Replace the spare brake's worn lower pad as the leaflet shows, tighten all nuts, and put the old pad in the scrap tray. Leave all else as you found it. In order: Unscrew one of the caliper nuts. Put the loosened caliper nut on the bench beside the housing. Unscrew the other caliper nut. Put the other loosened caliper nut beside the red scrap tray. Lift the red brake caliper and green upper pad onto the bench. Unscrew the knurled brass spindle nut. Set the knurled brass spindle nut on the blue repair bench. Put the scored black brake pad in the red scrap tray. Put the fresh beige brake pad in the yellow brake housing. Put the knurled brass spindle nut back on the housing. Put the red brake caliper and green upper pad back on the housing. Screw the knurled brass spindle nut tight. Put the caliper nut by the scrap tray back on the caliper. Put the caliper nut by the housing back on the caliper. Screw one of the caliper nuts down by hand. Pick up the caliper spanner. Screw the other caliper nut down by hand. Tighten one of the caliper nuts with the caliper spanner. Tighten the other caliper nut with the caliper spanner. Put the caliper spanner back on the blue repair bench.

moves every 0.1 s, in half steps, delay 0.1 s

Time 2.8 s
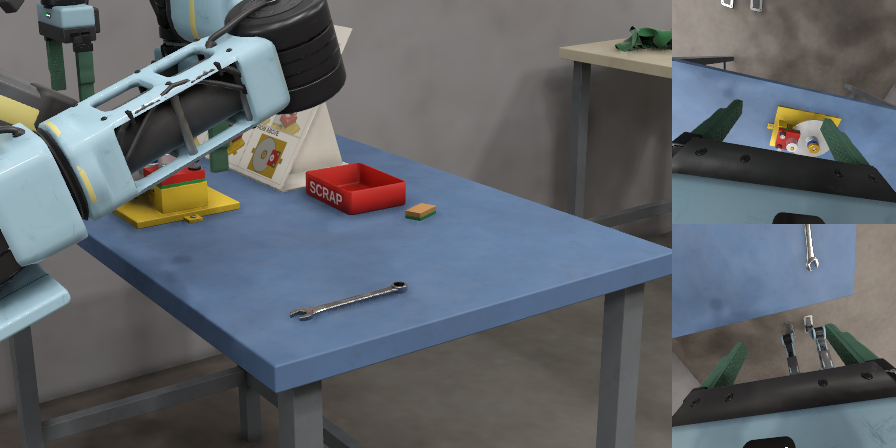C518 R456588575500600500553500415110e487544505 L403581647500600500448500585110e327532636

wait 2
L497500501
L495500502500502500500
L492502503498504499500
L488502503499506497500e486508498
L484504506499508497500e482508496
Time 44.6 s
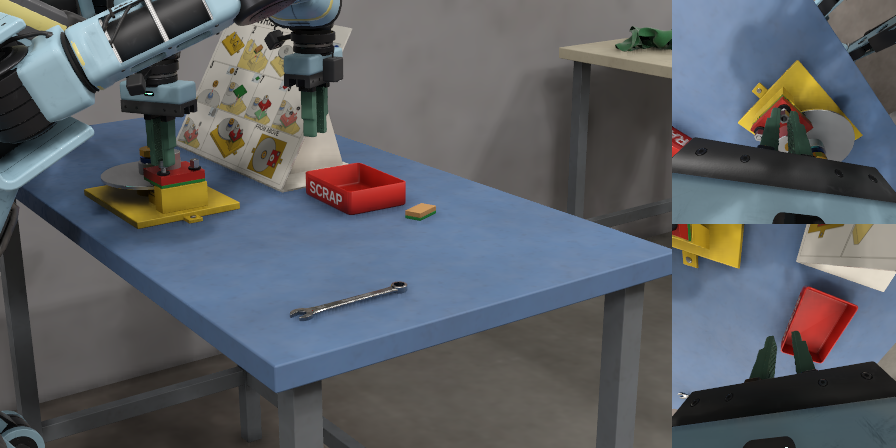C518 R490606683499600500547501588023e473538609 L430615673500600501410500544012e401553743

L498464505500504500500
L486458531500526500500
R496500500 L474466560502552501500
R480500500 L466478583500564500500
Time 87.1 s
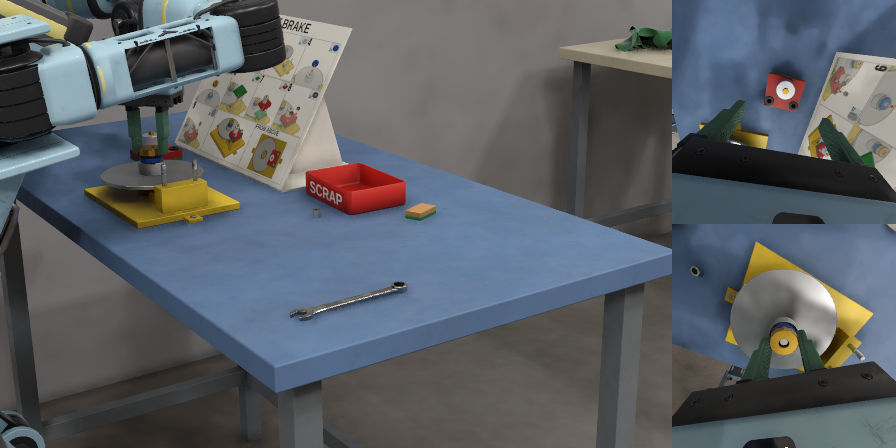C518 R421617699500600500598500479036e468560638 L413606760500600501585499553102e342565785

R499500502500412500500
R499500502500456500500
hold
hold
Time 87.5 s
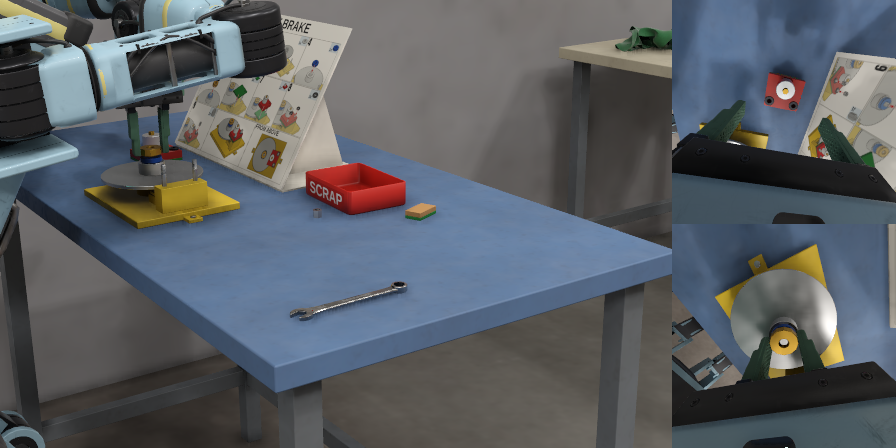C518 R421617699500600501592500538036e468561638 L413606760500600501585500553102e342565785

R499500502500506500514
R499500502500516500512
R500500500500554500500
R500500500500594500500e497486501
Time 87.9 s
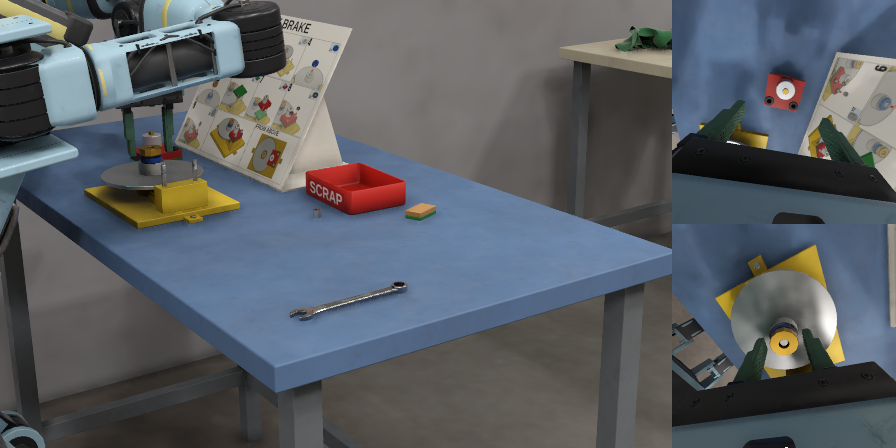C518 R421617699500600501594500534050e468561638 L413606760500600501585500553102e342565785

R500500500500614500500
R500500500500614500500
R500498500502614501500
R500500500501616503500e499486497
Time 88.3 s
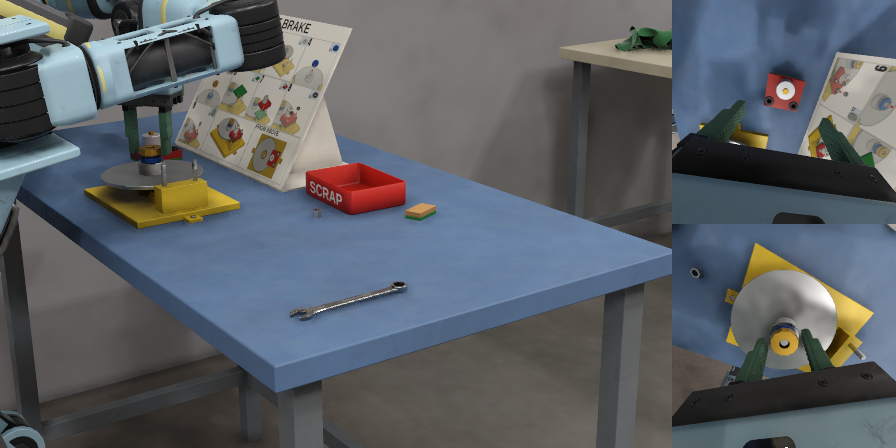C518 R421617699501600500591499459048e468559639 L413606760500600501585500553102e342565785

R500500500499616502500
R500500500499616502500
R500500500500614500500e496480498
R501500498500614500500
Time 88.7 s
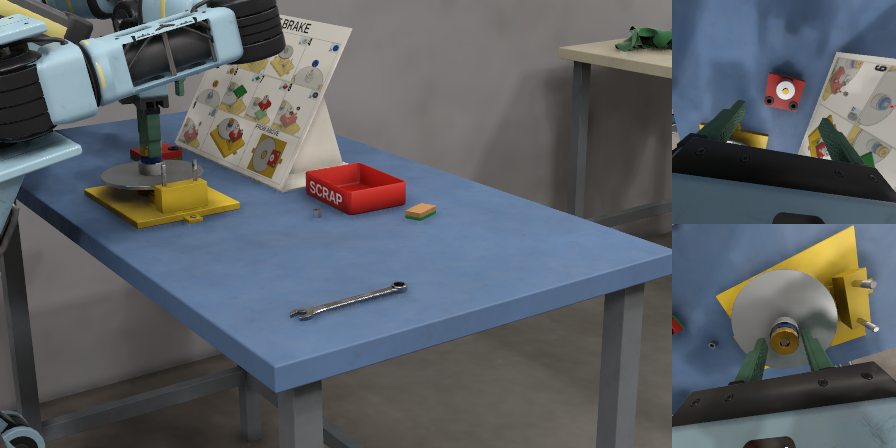C518 R421617700500600500527500404048e468556638 L413606760500600501585500553102e342565785

R500500500500616500500
R500500500499616502500
R500500500499616502500e495476498
R500500500500616500500
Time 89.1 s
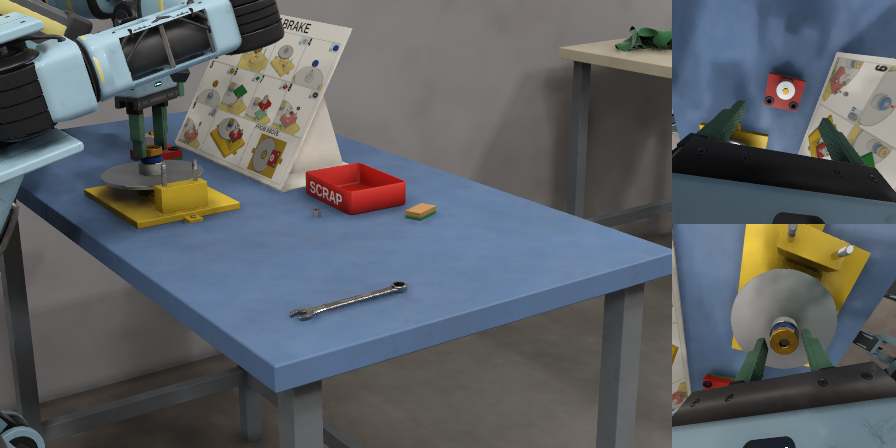C518 R421617699499600500436499423048e467551638 L413606760500600501585500553102e342565785

R500498500500614500500 L500500500
R500500500500616500500
R500500500500616500500
R500500500500616500500e493474497
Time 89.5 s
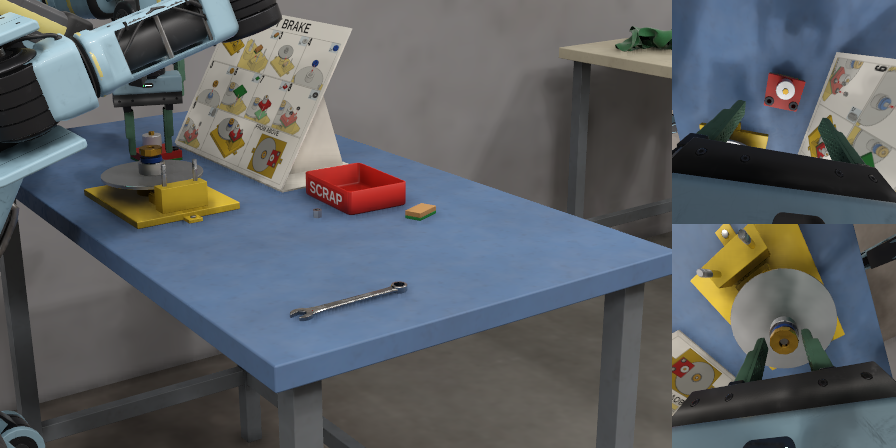C518 R421616700499600501401499488048e466548638 L413606760500600501585499553102e342565785

R500500500500616500500
R500500500500616500500
R500500500500614500500e487470501
R501500498500614500500
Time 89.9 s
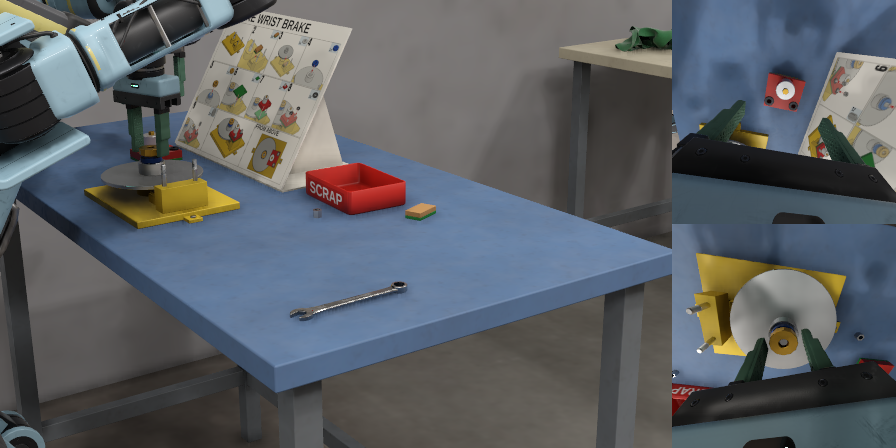C518 R421617700500600501434499576048e463541638 L413606760500600501585500553102e342565785

R500500500499616502500
R500500500499608502500
R500500500500568500500
R500500500500524500500
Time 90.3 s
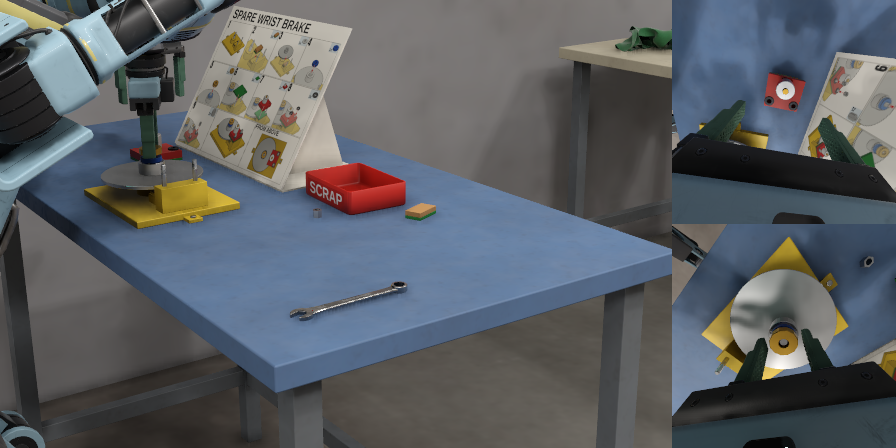C518 R421617700500600501503499600048e461537638 L413606760500600501585500553102e342565785

hold
hold
R500500500500496500460
R500500500500484500460
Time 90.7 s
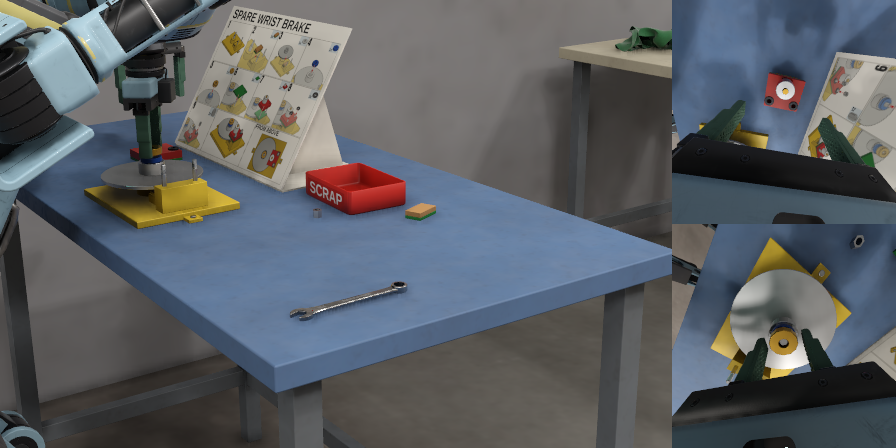C518 R421617700500600501513499599048e460536638 L413606760500600501585500553102e342565785

R500500500500444500460e505508498
R500500500501404498490 Le500496500
R500500500503388499490
R500498500502382501490
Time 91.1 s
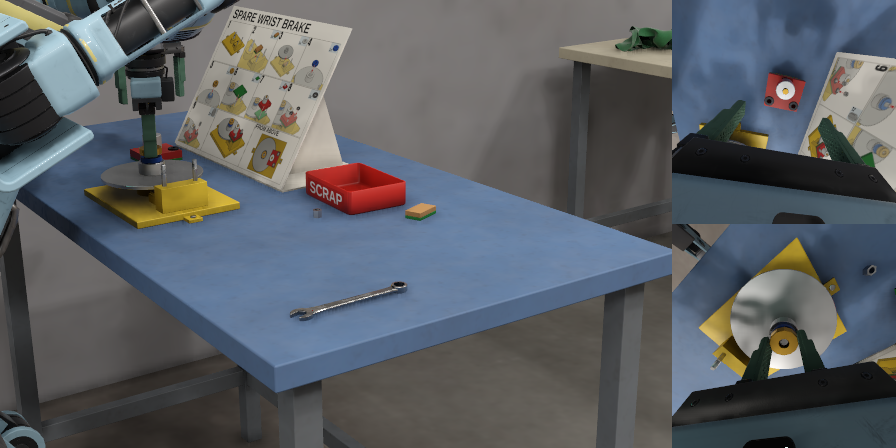C518 R421617699500600501474499597036e461538638 L413606760500600501585499553102e342565785

R500498500500382500500
R500498500500382500500e512522499
R500498500500382500500
R500500500500384500500
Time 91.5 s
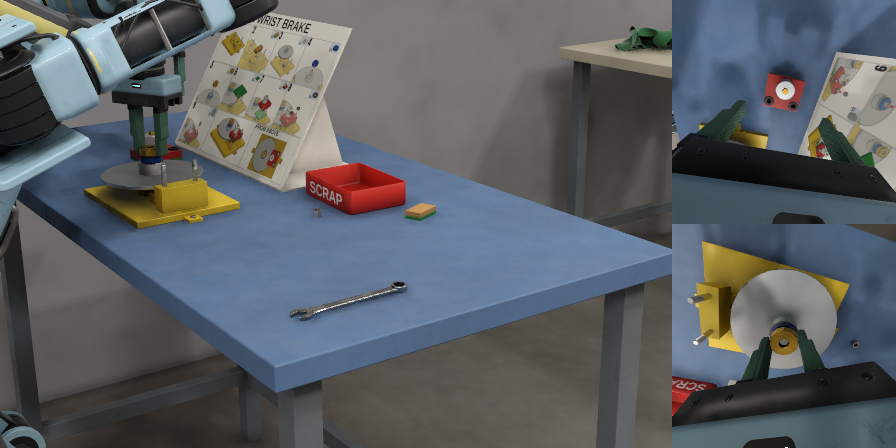C518 R421617699499600501409499541036e464545637 L413606760500600501585500553102e342565785

R500500500500382500500
R500500500500382500500e507518499
R500500500500382500500
R500500500500382500500
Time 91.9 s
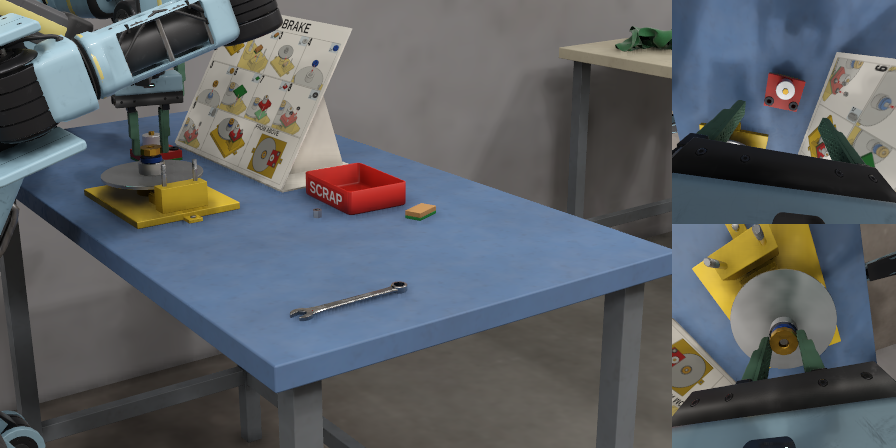C518 R421616699499600500410499456036e466550638 L413606760500600501585500553102e341564785

R500498500502382501500
R500498500503382499500e505516498
R500498500501382498500
R500498500501384498500
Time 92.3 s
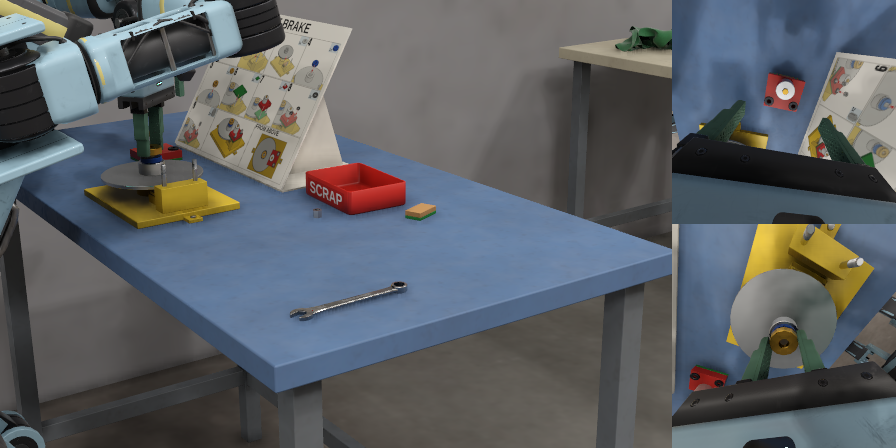C518 R421616699499600500478500403036e467554638 L413606760500600501585500553102e341565785

R500498500501382498500e502514501
R500498500502382501500
R499498502502382501500e503508497
R499498502501382498500
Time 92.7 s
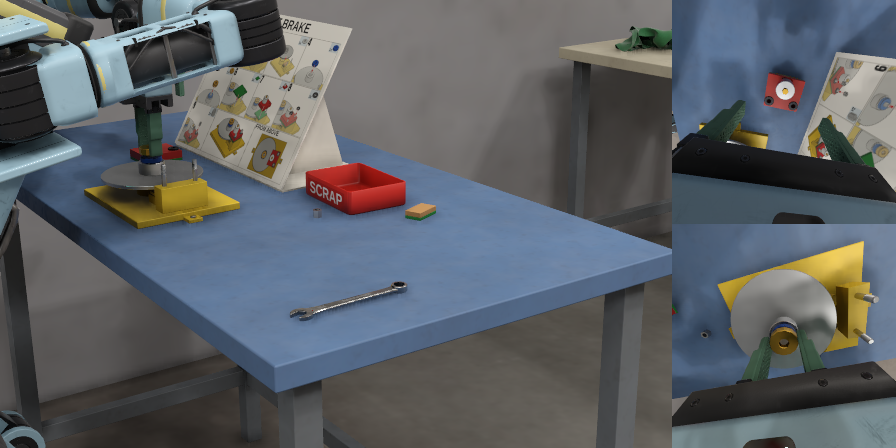C518 R421616699500600500561500421036e468558638 L413606760500600501585499553102e341565785

R499498502501382498500
R499498502502382501500
R499498502502382501500
R499498502501390498500e503506497
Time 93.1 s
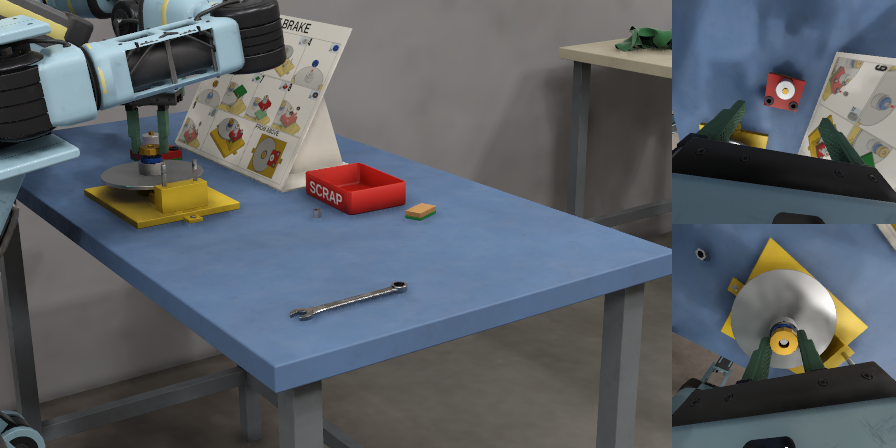C518 R421616699500600500600500497036e468561638 L413606760500600501585500553102e341564785

R499498502500432500500
R499498502502476501500
hold
hold
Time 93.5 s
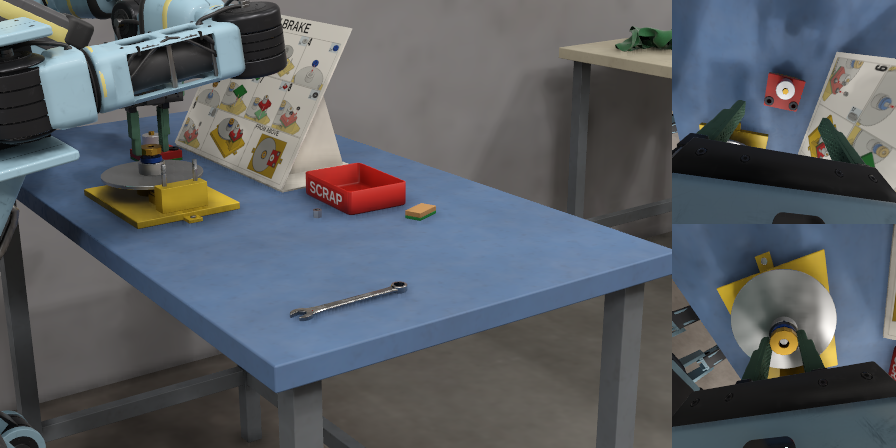C518 R421616699500600501588500548036e468562638 L413606760500600501585499553102e342565785

R499500502500504500514
R499500502500516500512
R499500502502554501500
R500500500502596501500
